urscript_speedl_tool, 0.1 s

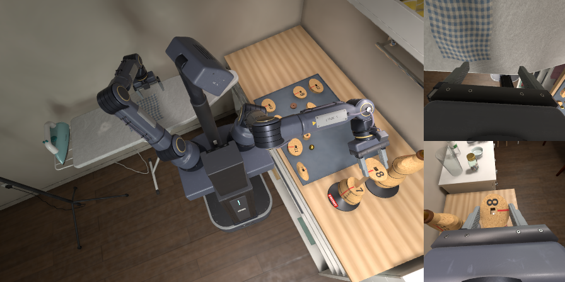R 409 875 292, 26 64 -72, -94 0 -34, 61. L -512 958 829, 0 100 0, 95 0 32, 110. Base. Camera 1260, -17 87 46, 98 19 0

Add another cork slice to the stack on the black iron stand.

speedl(in_tool([-0.050, 0.002, 0.038, 0.00, 0.00, 0.00]), a=5) # right
rq_move(126) # right
speedl(in_tool([0.000, 0.000, 0.000, 0.00, 0.00, 0.00]), a=5) # left
rq_move(0) # left
set_base([0.000, 0.000, 0.00])
